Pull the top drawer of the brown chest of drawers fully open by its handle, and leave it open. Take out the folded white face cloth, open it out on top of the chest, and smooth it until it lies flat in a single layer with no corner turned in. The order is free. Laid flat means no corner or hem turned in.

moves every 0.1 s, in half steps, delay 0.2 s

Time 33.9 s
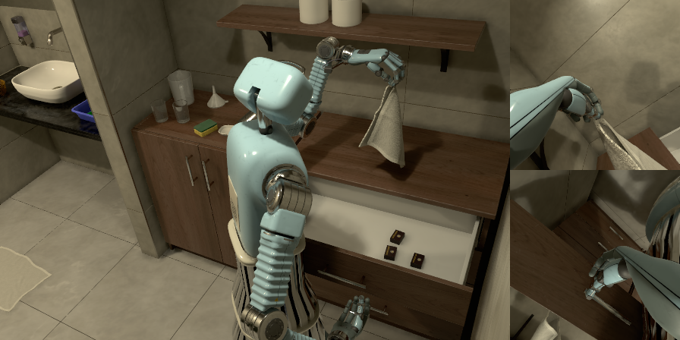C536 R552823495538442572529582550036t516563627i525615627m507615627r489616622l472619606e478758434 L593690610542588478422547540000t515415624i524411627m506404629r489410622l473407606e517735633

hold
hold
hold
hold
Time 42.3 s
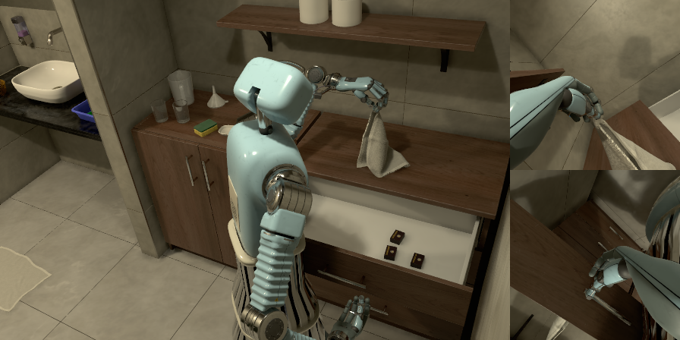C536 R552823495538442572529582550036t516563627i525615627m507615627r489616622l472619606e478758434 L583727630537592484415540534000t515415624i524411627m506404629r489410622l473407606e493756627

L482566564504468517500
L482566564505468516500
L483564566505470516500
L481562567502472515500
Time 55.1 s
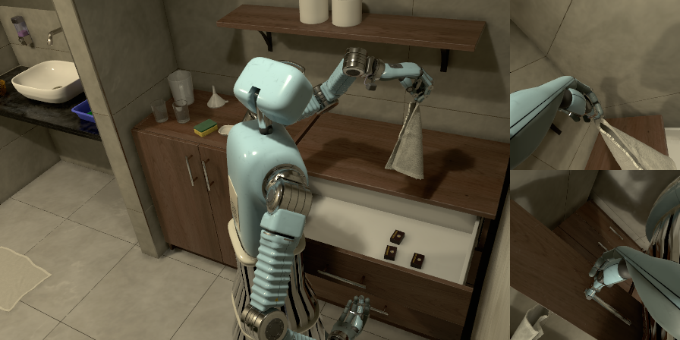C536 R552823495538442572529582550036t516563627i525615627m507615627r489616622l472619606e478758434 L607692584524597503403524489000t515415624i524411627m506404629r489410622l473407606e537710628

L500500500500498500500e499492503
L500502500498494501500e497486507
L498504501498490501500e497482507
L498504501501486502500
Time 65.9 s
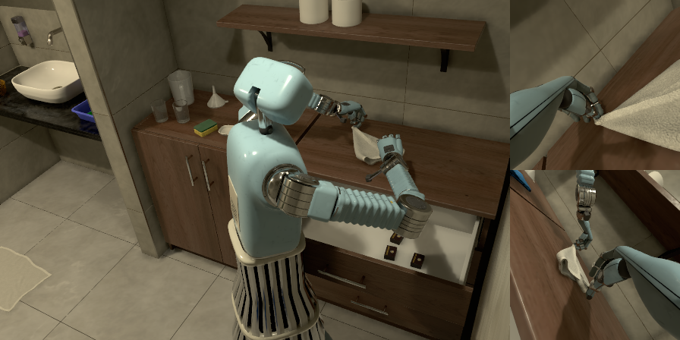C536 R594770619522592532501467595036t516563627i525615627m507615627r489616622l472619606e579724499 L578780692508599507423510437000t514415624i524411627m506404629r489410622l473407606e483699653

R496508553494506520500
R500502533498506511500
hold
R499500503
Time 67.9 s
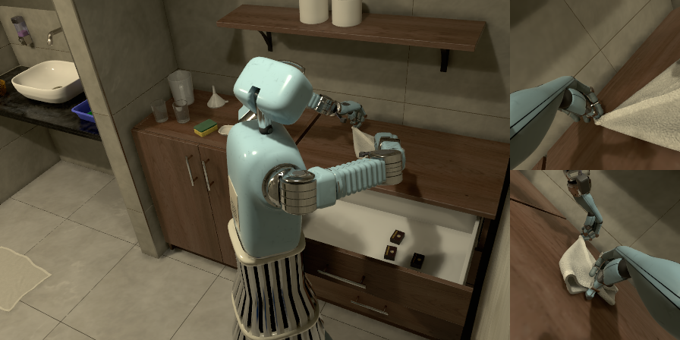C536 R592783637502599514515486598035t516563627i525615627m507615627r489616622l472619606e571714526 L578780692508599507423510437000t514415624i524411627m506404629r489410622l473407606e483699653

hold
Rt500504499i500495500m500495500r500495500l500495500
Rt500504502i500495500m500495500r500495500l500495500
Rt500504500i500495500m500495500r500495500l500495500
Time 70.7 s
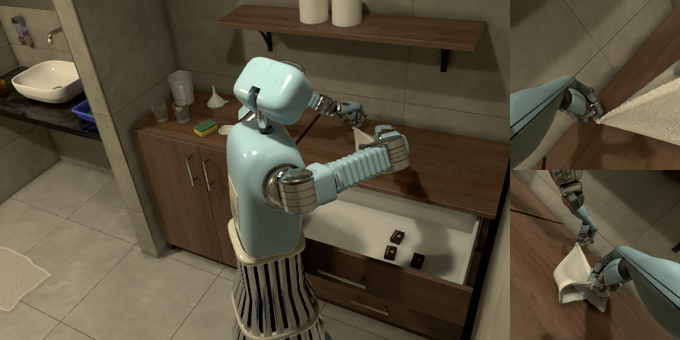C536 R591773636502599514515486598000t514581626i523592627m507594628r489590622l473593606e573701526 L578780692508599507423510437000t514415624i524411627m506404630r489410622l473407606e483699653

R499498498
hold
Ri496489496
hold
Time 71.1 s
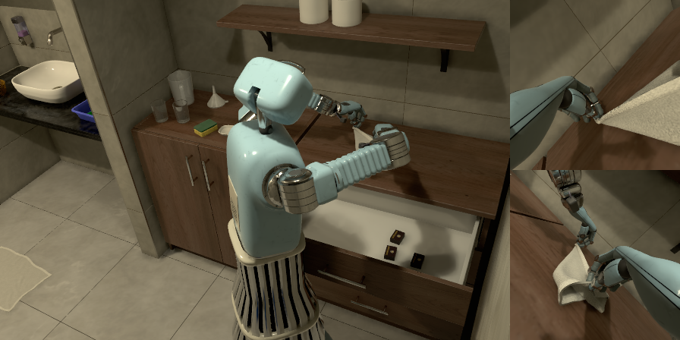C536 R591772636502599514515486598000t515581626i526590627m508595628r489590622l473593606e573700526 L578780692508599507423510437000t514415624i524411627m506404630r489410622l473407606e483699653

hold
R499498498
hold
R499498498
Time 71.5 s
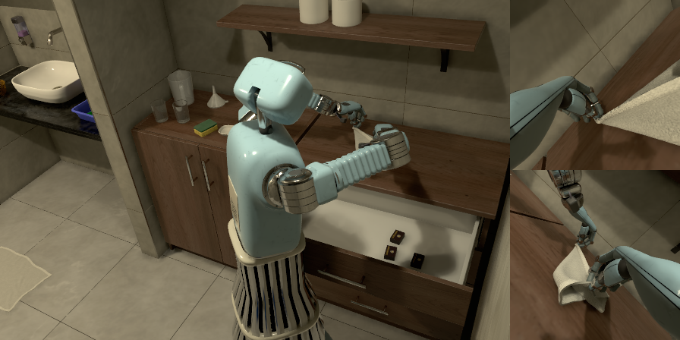C536 R591772636502599514515486598000t515581626i525591627m508594628r489590622l473593606e573700526 L578780692508599507423510437000t514415624i524411627m506404630r489410622l473407606e483699653

hold
hold
hold
R500496496 L502494496501502497500
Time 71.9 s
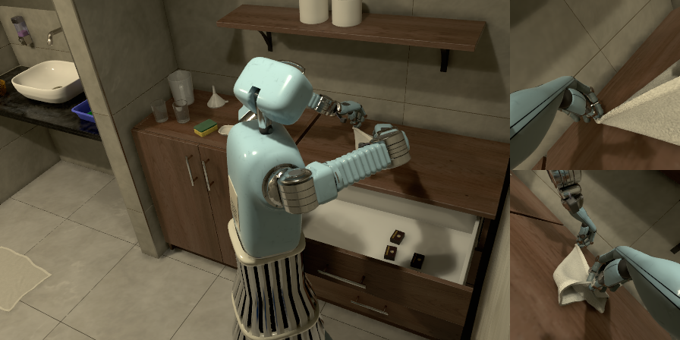C536 R591772636502599514515486598000t515581626i525591627m508594628r489590622l473593606e573699526 L578780692508599507423510437000t514415624i524411627m506404630r489410622l473407606e483699653

R500490493 L506488494501504497500
R502482489502498499500 L511478491502508496500
R502476485 L516468488505512492500
R503468479503498501500e518482469 L523458483505516490500
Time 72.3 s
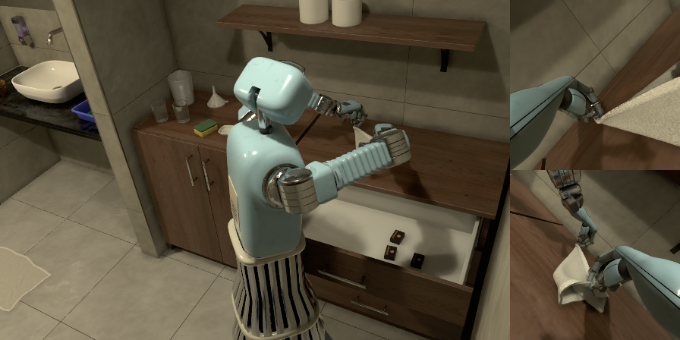C536 R591770634502599514514485598000t515581626i525591627m507594628r489590622l473593606e574697525 L580778691510599507421512440000t514415624i524411627m506404630r489410622l473407606e482698653

R503462475504498500500e525486461 L528448480507520488500
R505456471506498498500e522480457 L534442476509522487500
R505452471506498501500e518472458 L538438474507522486500
R505450471506496501500e513462465 L541438471506522484500
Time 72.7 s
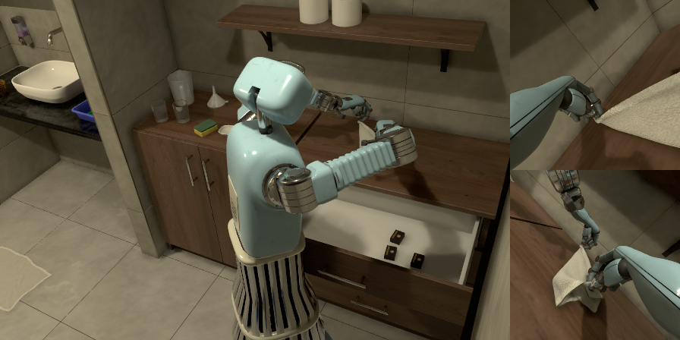C536 R592763630503599517513483598000t515581626i525591627m507594628r489590622l473593606e578693518 L585769688518598510415521451000t514414624i524411627m506404630r489410622l473407606e480696653

R509448470504496500500e506450472 L544438472506522484500
R511448469504496500500e500434481 L546440471506520487500
R514448470504496500500e491424489 L548442472504516488500
R517448470504496500500e486426493 L552442469504514488500
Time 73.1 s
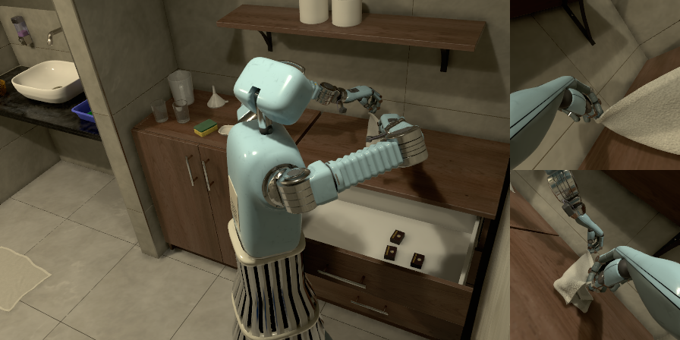C536 R595752624503598521511479597000t515581626i525591627m507594628r489590622l473593606e580682511 L595755682531595511411532467000t514414624i524411627m506404630r489410622l473407606e480695652

R517452470506496501500e484434494 L552446467502514489500
R519448471506498501500e483438492 L553444468501514487500
R518448472504498500500e484446489 L553446468501514487500
R516450473504498500500e487456487 L550448470502514489500
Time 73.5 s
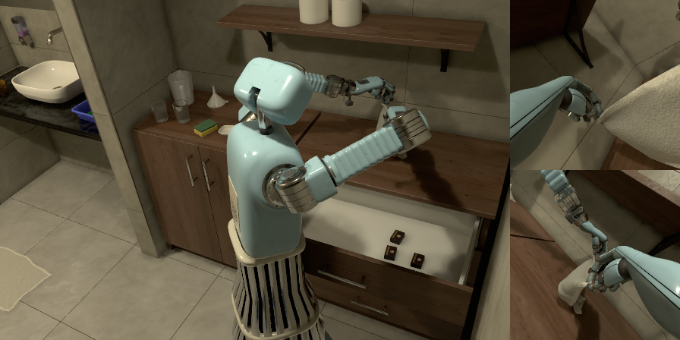C536 R599739618502596526508474596000t515581626i525591627m508594628r489590622l473593606e577668508 L609741674541591508412542479000t514414624i524411627m506404630r489410622l473407606e486695652

R517454475504496500500e487462487 L550448470504512491500
R518456477504498500500e490468488 L547452470504508491500
R517460478504498500500 L546456471504506491500
R516462480 L544458472502504492500
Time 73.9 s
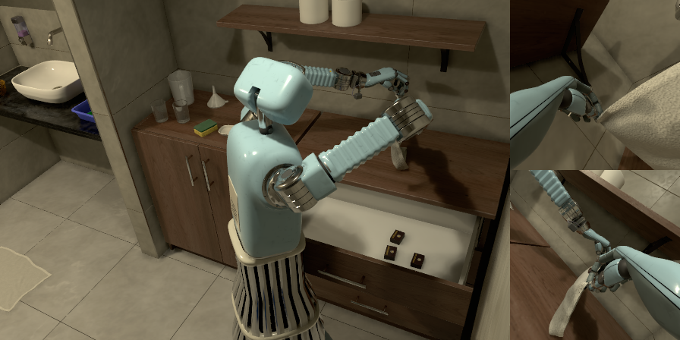C536 R603730613502595530506470595000t515581626i525591627m508594628r489590622l473593606e575660505 L619731668547588506413548487000t514414624i524411627m506404630r489410622l473407606e493694651

R517466482503500501500 L540462474500502493500
R514470484 L537466476500502493500
R511472488502500499500 L532472480501500494500
R510478489502500499500 L525476484501500494500
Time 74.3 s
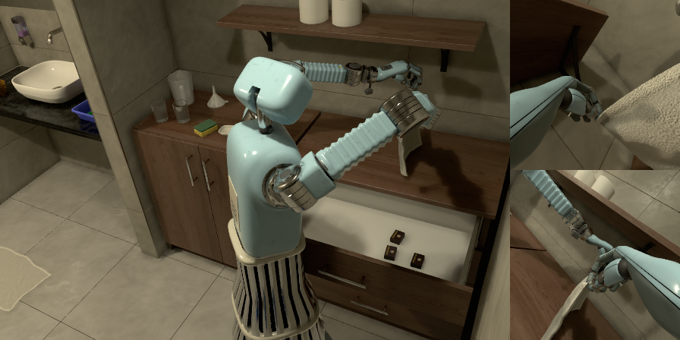C536 R607721608502595532506468594000t515581626i525591627m508594628r489590622l473593606e573655502 L630722662553585505416553491000t514414624i524411627m506404630r489410622l473407606e501692650

R506484491 L520480487
R504490495e504502491 L512488490
R502494496 L506490494
R502496496 L503496498
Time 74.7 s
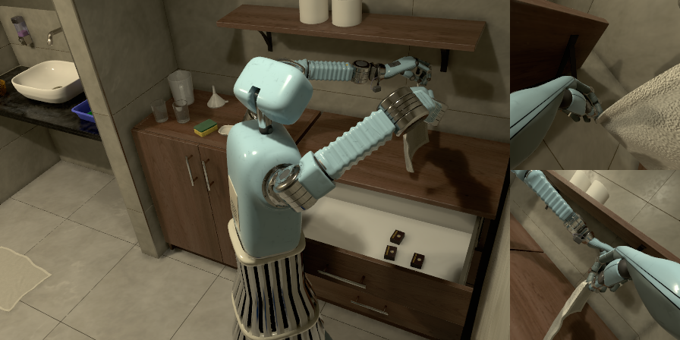C536 R608717607502594533506467594000t515581626i525591627m508594628r489590622l473593606e573654501 L634718659555583506417555491000t514414624i524411627m506404630r489410622l473407606e504691649

L502498499501500497500
hold
L499500498500500500500
hold
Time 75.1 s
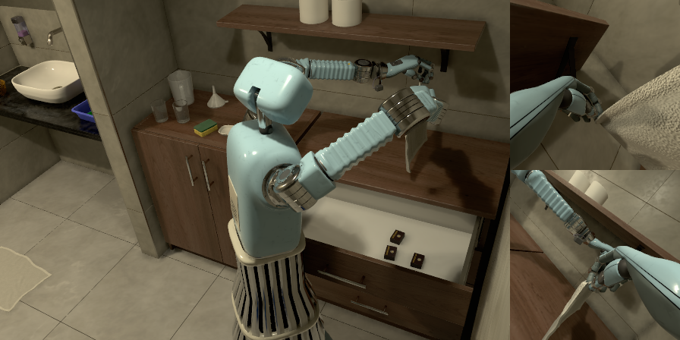C536 R609717607502594533506467594000t515581626i525591627m508594628r489590622l473593606e573654500 L635717658556583506418556491000t514414624i524411627m506404630r489410622l473407606e505692649

hold
L498500501
hold
hold
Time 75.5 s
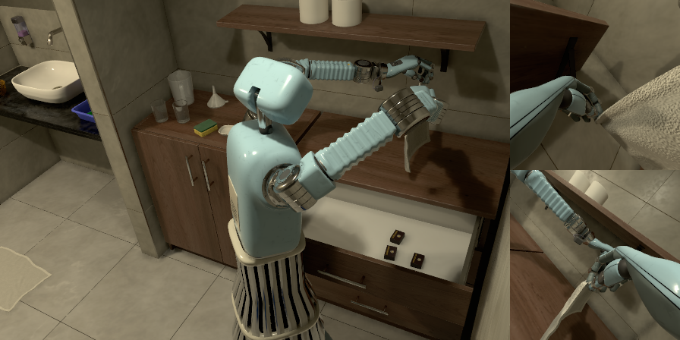C536 R609717607502594533506467594000t515581626i525591627m508594628r489590622l473593606e573654500 L635717658556583506418556491000t514414624i524411627m506404630r489410622l473407606e505692649

hold
hold
hold
hold
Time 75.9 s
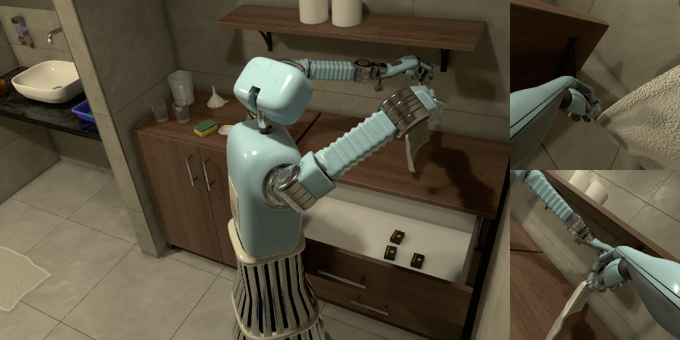C536 R609717607502594533506467594000t515581626i525591627m508594628r489590622l473593606e573654500 L635717658556583506418556491000t514414624i524411627m506404630r489410622l473407606e505692649

hold
hold
hold
hold
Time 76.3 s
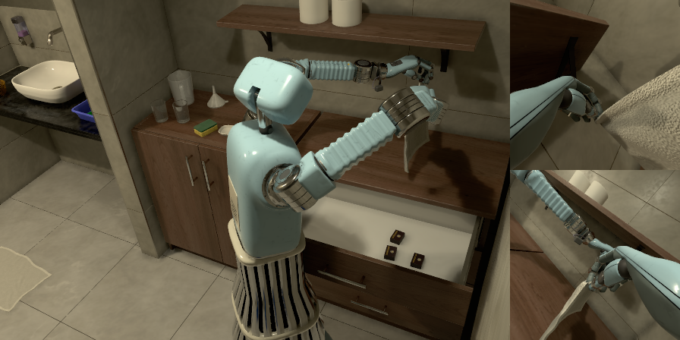C536 R609717607502594533506467594000t515581626i525591627m508594628r489590622l473593606e573654500 L635717658556583506418556491000t514414624i524411627m506404630r489410622l473407606e505692649

hold
hold
hold
hold
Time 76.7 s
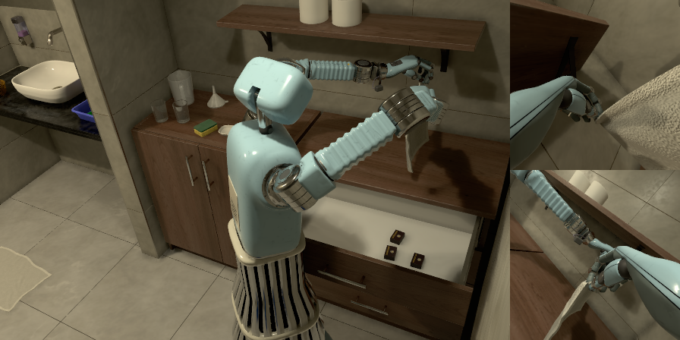C536 R609717607502594533506467594000t515581626i525591627m508594628r489590622l473593606e573654500 L635717658556583506418556491000t514414624i524411627m506404630r489410622l473407606e505692649

hold
hold
hold
hold
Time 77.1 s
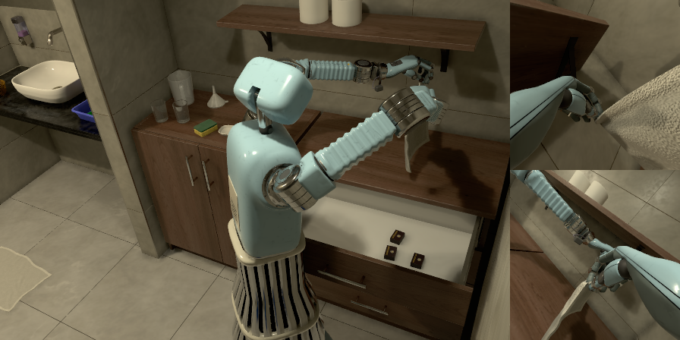C536 R609717607502594533506467594000t515581626i525591627m508594628r489590622l473593606e573654500 L635717658556583506418556491000t514414624i524411627m506404630r489410622l473407606e505692649

hold
hold
hold
hold
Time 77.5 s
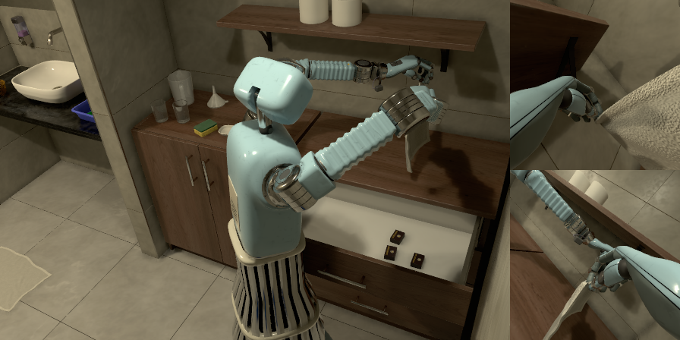C536 R609717607502594533506467594000t515581626i525591627m507594628r489590622l473593606e573654500 L635717658556583506418556491000t514414624i524411627m506404630r489410622l473407606e505692649

hold
hold
hold
hold
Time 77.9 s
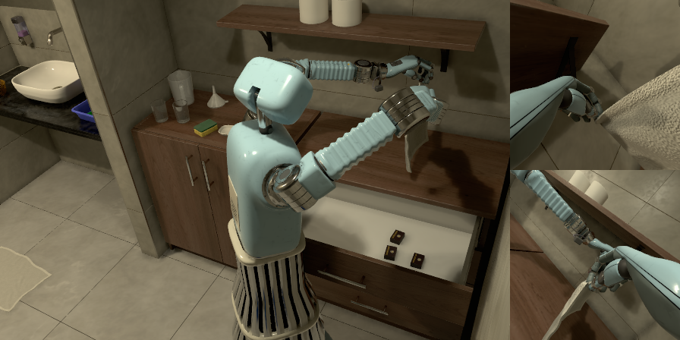C536 R609717607502594533506467594000t515581626i525591627m507594628r489590622l473593606e573654500 L635717658556583506418556491000t514414624i524411627m506404630r489410622l473407606e505692649

hold
hold
hold
hold
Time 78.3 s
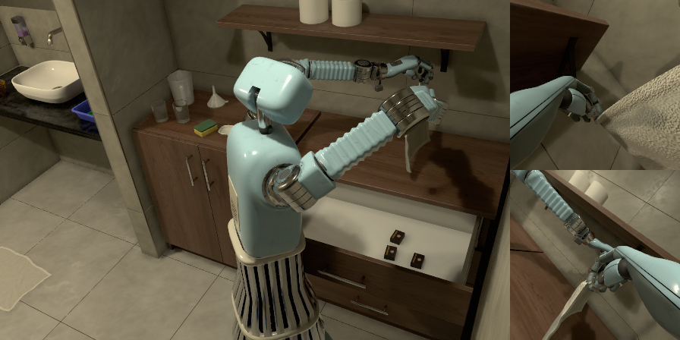C536 R609717607502594533506467594000t515581626i525591627m507594628r489590622l473593606e573654500 L635717658556583506418556491000t514414624i524411627m506404630r489410622l473407606e505692649

hold
hold
hold
hold
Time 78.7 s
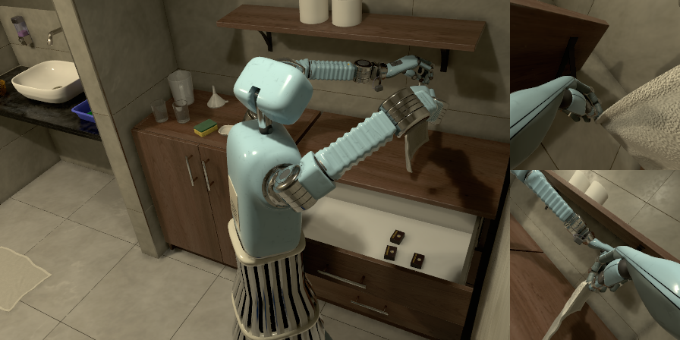C536 R609717607502594533506467594000t515581626i525591627m507594628r489590622l473593606e573654500 L635717658556583506418556491000t514414624i524411627m506404630r489410622l473407606e505692649

hold
hold
R497500499e510514486
Re521528473
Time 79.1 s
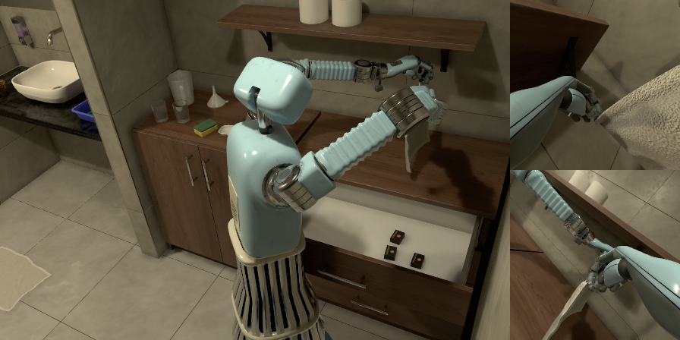C536 R609717607502594533506467594000t515581626i525591627m507594628r489590622l473593606e573654500 L635717658556583506418556491000t514414624i524411627m506404630r489410622l473407606e505692649

Re523532469
R501498497503500501500e519528474
R499498498e517528478
Re516530480
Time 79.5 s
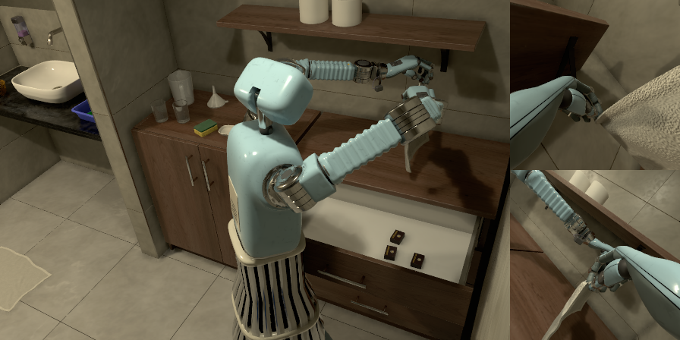C536 R609717607502594533506467594000t515581626i525591627m507594628r489590622l473593606e577660494 L635717658556583506418556491000t514414624i524411627m506404630r489410622l473407606e505692649

Re515528486
Re512526485
Re510524486
Re510524489
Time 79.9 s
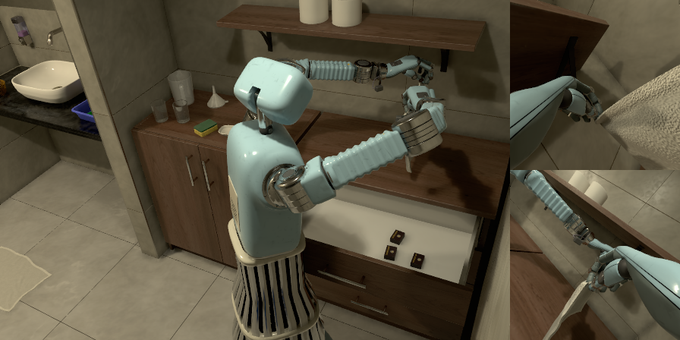C536 R609717607502594534506466594000t515581626i525591627m507594628r489590622l473593606e580666491 L635717658556583506418556491000t514414624i524411627m506404630r489410622l473407606e505692649

Re509524487
Re509524492
Re508524490
Re509528492
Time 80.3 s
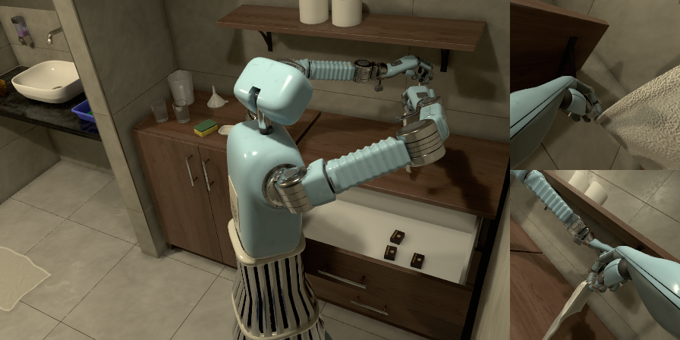C536 R609717607502594534506466594000t515581626i525591627m507594628r489590622l473593606e582671488 L635717658556583506418556491000t514414624i524411627m506404630r489410622l473407606e505692649

Re510532494
Re507528493
R494506502500498500500 L494504502
R484514505500496500500 L485512507499500503500
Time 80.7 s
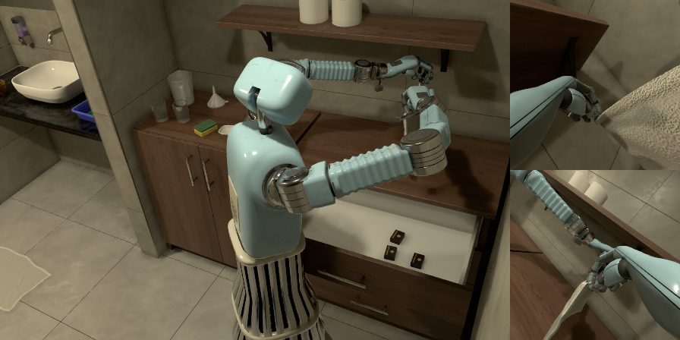C536 R609717607502594534506466594000t515581626i525591627m507594628r489590622l473593606e584677486 L635717658556583506418556491000t514414624i524411627m506404630r489410622l473407606e505692649

R471520514499494498500 L474520514500500504500
R460532519497490499500 L464530518500500507500
R451542524496488500500 L455542522499500510500
R445550528496488500500 L447550529499500513500
